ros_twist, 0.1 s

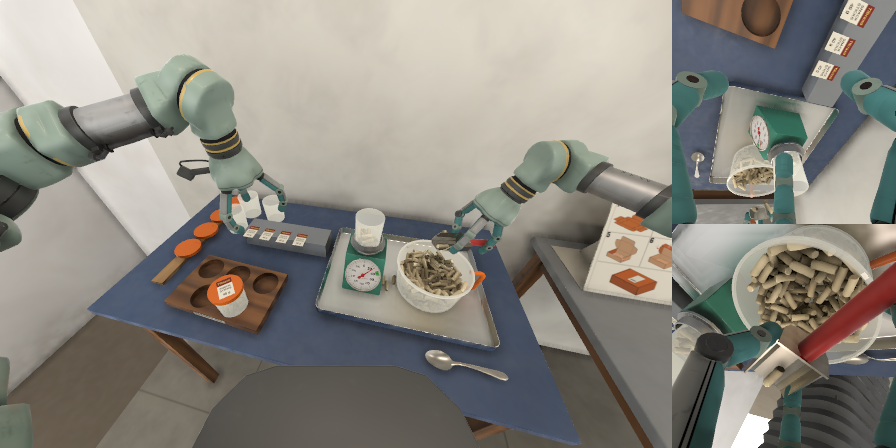R 535 -319 966, 7 43 -90, -94 -27 -20, 88, tips 0 -11 147, 67 40 145, -53 42 145. L 514 179 1069, 16 -7 -98, 80 60 9, 96, tips 0 56 146, 48 -28 146, -49 -28 146. Base. Head 0 40. Camera 111 -1 1369, 76 0 -65, 0 -100 0

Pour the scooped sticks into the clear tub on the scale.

right_twist: {linear: {x: 0.068, y: 0.117, z: 0.050}, angular: {x: 0.00, y: 0.00, z: 0.09}}
right_gripper: {position: 0.074}
right_thumb: {thumb_x: 0.000, thumb_y: 0.000, thumb_z: 0.000}
right_index: {index_x: 0.000, index_y: 0.000, index_z: 0.000}
right_middle: {middle_x: 0.000, middle_y: 0.000, middle_z: 0.000}
left_twist: {linear: {x: -0.001, y: -0.005, z: 0.001}, angular: {x: 0.00, y: 0.00, z: 0.00}}
left_gripper: {position: 0.097}
left_thumb: {thumb_x: 0.000, thumb_y: 0.000, thumb_z: 0.000}
left_index: {index_x: 0.000, index_y: 0.000, index_z: 0.000}
left_middle: {middle_x: 0.000, middle_y: 0.000, middle_z: 0.000}
cmd_vel: {linear: {x: 0.000, y: 0.000}, angular: {z: 0.00}}
head: {pan: 0.00, tilt: 0.00}
